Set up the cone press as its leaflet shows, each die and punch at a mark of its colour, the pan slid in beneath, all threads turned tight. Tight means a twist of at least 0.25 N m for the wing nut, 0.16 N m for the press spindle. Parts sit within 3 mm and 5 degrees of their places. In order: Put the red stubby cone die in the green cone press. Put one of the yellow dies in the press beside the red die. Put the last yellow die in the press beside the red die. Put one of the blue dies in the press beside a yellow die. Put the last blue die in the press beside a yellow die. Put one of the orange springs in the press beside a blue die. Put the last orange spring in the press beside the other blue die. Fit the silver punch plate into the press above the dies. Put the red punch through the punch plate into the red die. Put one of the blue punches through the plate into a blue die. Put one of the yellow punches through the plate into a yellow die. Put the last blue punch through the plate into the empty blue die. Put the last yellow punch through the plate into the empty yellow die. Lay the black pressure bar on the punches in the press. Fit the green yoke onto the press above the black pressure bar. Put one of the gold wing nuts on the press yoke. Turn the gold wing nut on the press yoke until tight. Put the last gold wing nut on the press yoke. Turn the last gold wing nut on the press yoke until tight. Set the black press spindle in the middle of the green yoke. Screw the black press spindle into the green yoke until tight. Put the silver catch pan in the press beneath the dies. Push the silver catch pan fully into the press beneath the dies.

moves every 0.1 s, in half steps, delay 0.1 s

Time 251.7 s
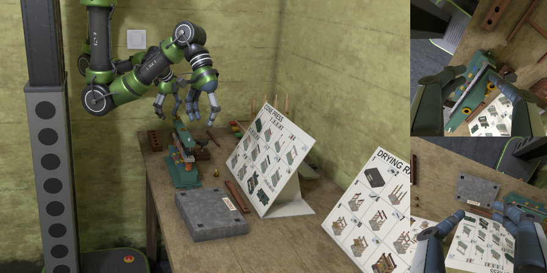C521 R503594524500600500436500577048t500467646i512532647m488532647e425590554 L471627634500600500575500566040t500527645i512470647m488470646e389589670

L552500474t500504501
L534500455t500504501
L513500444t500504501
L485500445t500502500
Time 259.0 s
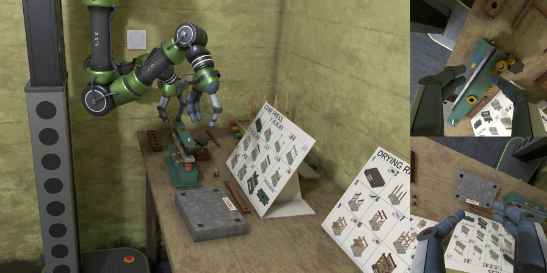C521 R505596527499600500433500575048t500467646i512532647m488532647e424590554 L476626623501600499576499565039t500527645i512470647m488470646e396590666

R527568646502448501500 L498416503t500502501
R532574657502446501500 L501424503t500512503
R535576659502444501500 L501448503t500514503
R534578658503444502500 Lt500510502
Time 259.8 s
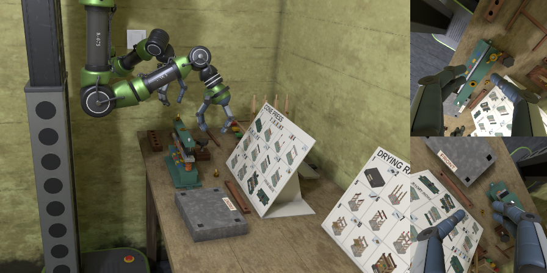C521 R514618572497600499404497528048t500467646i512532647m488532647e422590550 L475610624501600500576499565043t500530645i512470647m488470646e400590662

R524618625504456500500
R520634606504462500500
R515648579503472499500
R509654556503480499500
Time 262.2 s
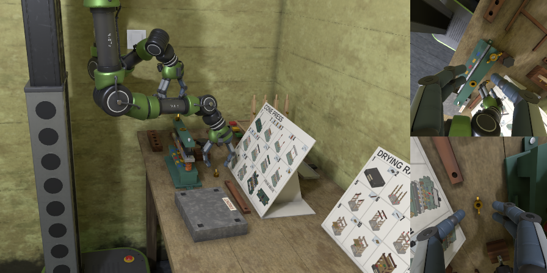C521 R520663599496600499400496494048t500467646i512532647m488532647e433590555 L475610624501600500576499565043t500531645i512470647m488470646e401590662

R496558502t500505500i500495500m500495500
R496558502t500505500i500495500m500495500
R497542501t500505500i500495500m500495500
Rt500505500i500495500m500495500
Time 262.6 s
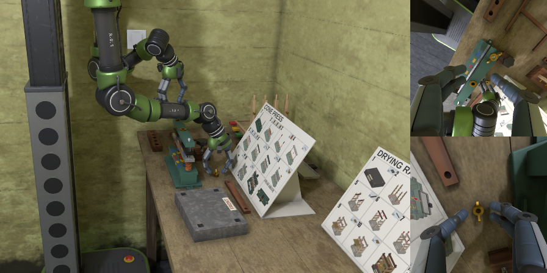C521 R520672599495600499400495496036t500473646i512526647m488526647e434590556 L475610624501600500576499565043t500531645i512470647m488470646e401590662

Rt500505500i500495500m500495500 L498498499
Rt500505500i500495500m500495500
Rt500505500i500495500m500495500
Rt500505500i500495500m500495500
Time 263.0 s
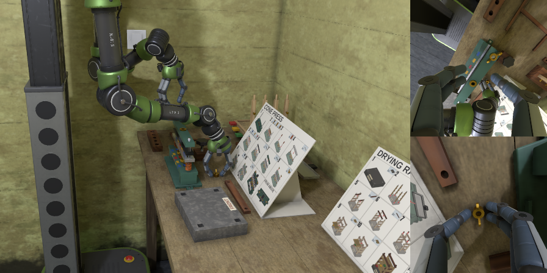C521 R520673600496600499400496496023t500479646i512520647m488519647e435590556 L475610624501600500576499565043t500531645i512470647m488470646e401590662

Rt500505500i500495500m500495500
Rt500505500i500495500m500495500
Rt500505500i500495500m500495500
Rt500501500i500495500m500499500
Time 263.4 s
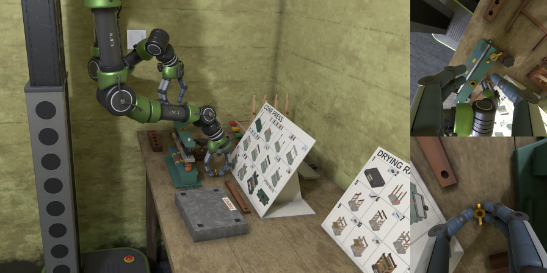C521 R520673600496600499400496496014t500484646i512514647m488515647e435590556 L475610624501600500576499565043t500531645i512470647m488470646e401590662

Ri500495500
Rt500507497i500496498m500495498
Rt500513494i500493496m500490496
Rt500518492i500490495m500486495
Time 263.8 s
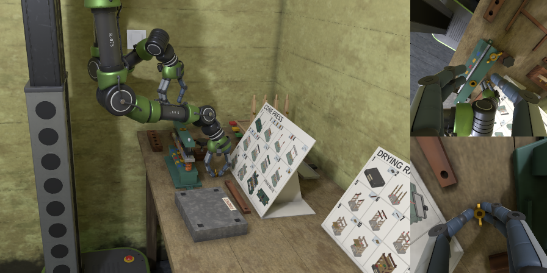C521 R520673600496600499400496496012t500484645i512512647m488515647e435590556 L475610624501600500576499565043t500531645i512470647m488470646e401590662

Rt500512495i500494497m500490496
Rt500510496i500494498m500489496
R500494500 L497500505500502500500
R500470500 L493502526500512500500
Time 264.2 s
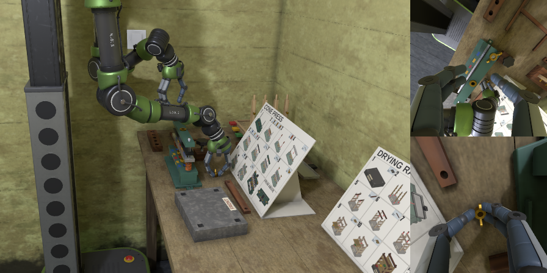C521 R520674600496600499400496496010t500486644i512512646m488515647e435590556 L475610624501600500576499565043t500531645i512470647m488470646e401590662

R500438500 L487504553500526500500
R496396500 L479508587500542500500
R489366495 L473510611500552500500
R478348486t500511496 L474508610501550498500
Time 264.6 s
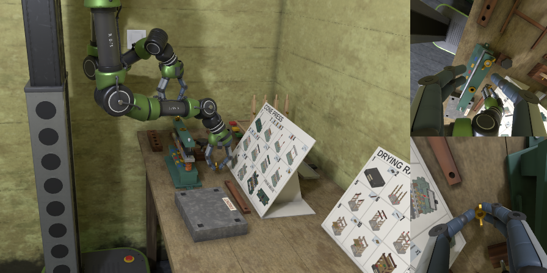C521 R520664599496600500400496496010t500486644i512512646m488515647e433590555 L474611632500600500584500554043t500531645i512470647m488470646e395590666

R466344475501500503500t500512496i500492497m500487495 L476506592501542498500
R452348464500498504500t500514494i500491496m500485494 L485502557501528498500
R441354452i500490496
R425366439498498506500 L498500511
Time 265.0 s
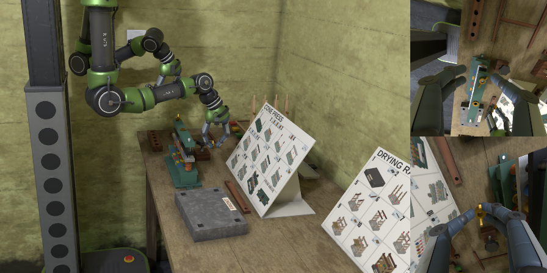C521 R515640596495600500400495496010t500486645i512511646m488515647e427590551 L471612646500600499594500534043t500531645i512470647m488470646e380587670

R413378432500498507500
R403392425500496507500
R401412424500496507500
R420460439
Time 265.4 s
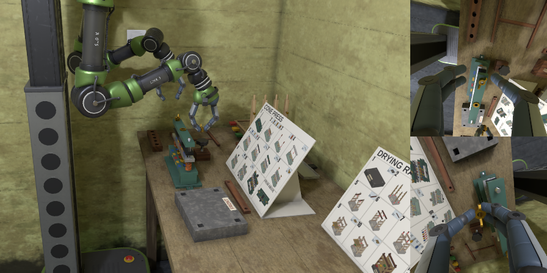C521 R502621586493600500400493494009t500486644i512511646m488515647e418589546 L471612647500600500594500533043t500531645i512470647m488470646e378586669

R447506461
R473526480
Rt500509497i500495498m500488495
R495510497499500502500
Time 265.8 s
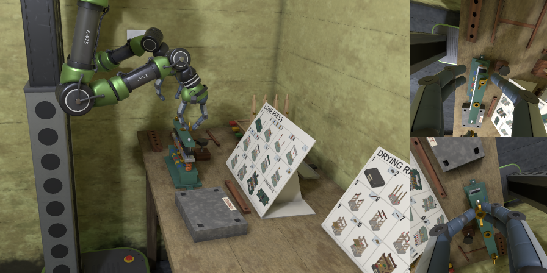C521 R494621579491600500401491493010t500486645i512511646m488515647e407587542 L471612647500600500594500533043t500531645i512470647m488470646e378586669

hold
hold
hold
hold
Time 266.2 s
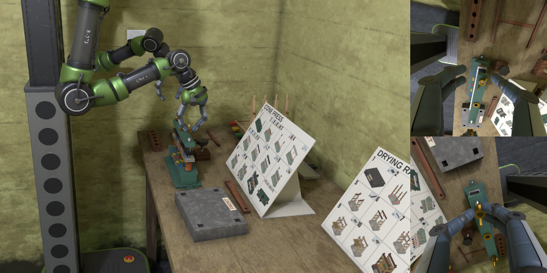C521 R493621579490600499401490493010t500486645i512511646m488515646e407587541 L471612647500600500594500533043t500531645i512470647m488470646e378586669

hold
R500500500
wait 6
R501518498502498497500
R502534497504496493500
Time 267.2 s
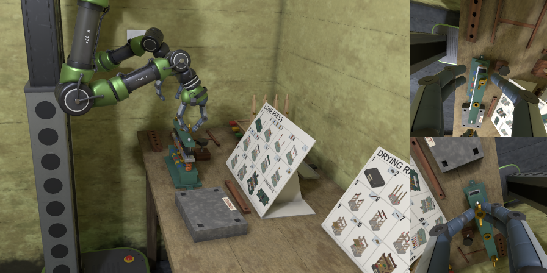C521 R494621579490600499401490493010t500486645i512511646m488515646e407587542 L471612647500600500594500533043t500531645i512470647m488470646e378586669

R500534496
hold
hold
hold
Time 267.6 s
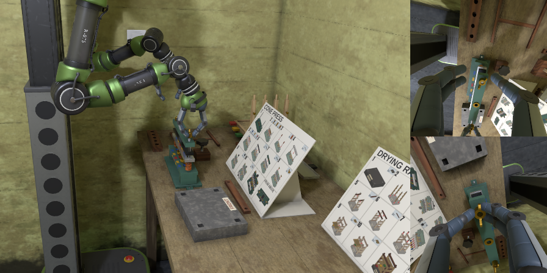C521 R494626579493600501401493491010t500486645i512511646m488515646e404586541 L471612647500600500594500533043t500531645i512470647m488470646e378586669

hold
hold
R499502502
R499504502
R499508502
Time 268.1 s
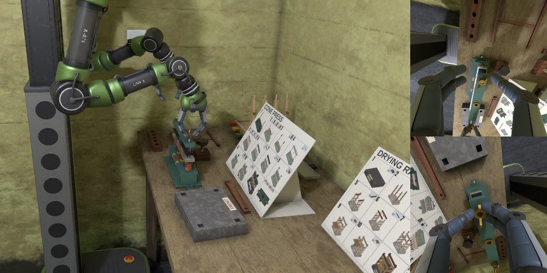C521 R494626579493600501401493491010t500486645i512511646m488515646e404586541 L471612647500600500594500533043t500531645i512470647m488470646e378586669

R500510500
R500510500
R500510500
R498508499
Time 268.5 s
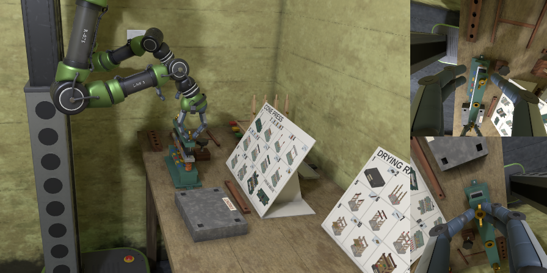C521 R494628579493600501401493491010t500486645i512511646m488515646e404586540 L471612647500600500594500533043t500531645i512470647m488470646e378586669

hold
Rt500511496i500494498m500486495
Rt500513495i500493497m500485494
Rt500514494i500492497m500484494
hold
Rm500484493
Rt500507497i500496498m500492497
R497502501498500499500t500499500i500499500m500499500
R494500501499500497500t500498500i500502500m500501500
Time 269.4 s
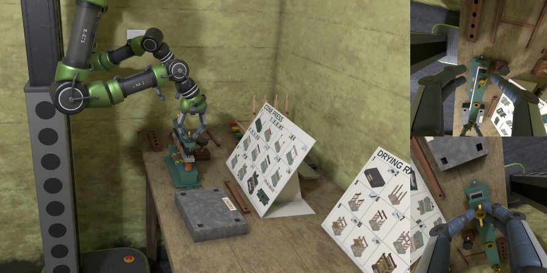C521 R494628579493600501401493491010t500486645i512511646m488515646e403585540 L471612647500600500594500533043t500531645i512470647m488470646e378586669

R494498501t500497500i500503500m500503500
R493498500499500497500t500497500i500504500m500504500
R492496502499500497500t500492500i500510500m500508500
R490494501499500494500t500484500i500516501m500513500
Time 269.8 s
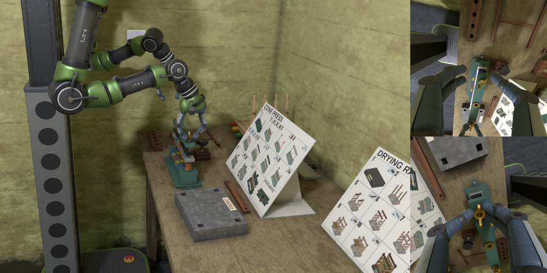C521 R494628579495600501401495492016t500482645i512514646m488518647e403585540 L471612647500600500594500533043t500531645i512470647m488470646e378586669

R490494501m500510500
R491494499499500494500t500492500
R493494500500500496500 L498500499
R493494500500500496500t500501500m500501500
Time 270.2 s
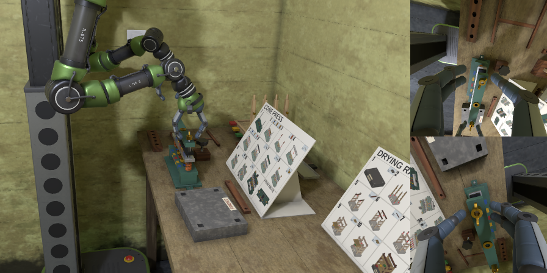C521 R492627579497600500400497492043t500468645i512528647m488529647e401584538 L471612647500600500594500533043t500531645i512470647m488470646e378586669

R492494502499500494500
R492496502
hold
R496498500
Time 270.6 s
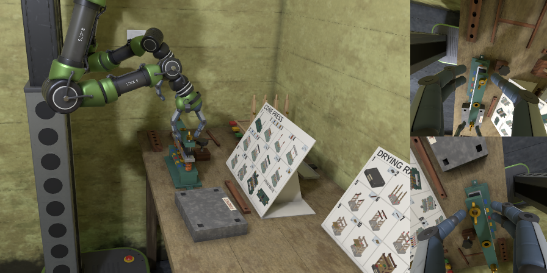C521 R491627579500600500400500492044t500469645i512529647m488530647e400584536 L471612647500600500594500533043t500531645i512470647m488470646e378586669

hold
hold
hold
R495500482
R488500466
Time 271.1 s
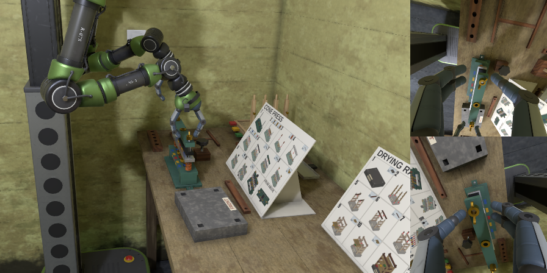C521 R491626579500600500400500492044t500469645i512529647m488530647e400583535 L471612647500600500594500533043t500531645i512470647m488470646e378586670

R474500459
R458500466
R448500485
R443500506
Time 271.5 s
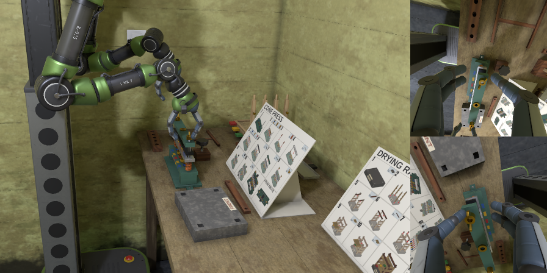C521 R488627574500600500400500492044t500468645i512530647m488530647e394581535 L471612647500600500594500533043t500531645i512470647m488470646e378586670

R452500531
R467500548t500504500
R492500557
R517500559
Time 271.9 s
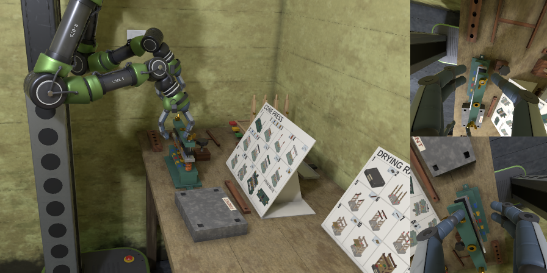C521 R480627577500600499400500492044t500468645i512530647m488530647e395579526 L471612646500600500594500533043t500531645i512470647m488470646e378586670

R540500545
R554500528
R558500502t500497500
R553500477
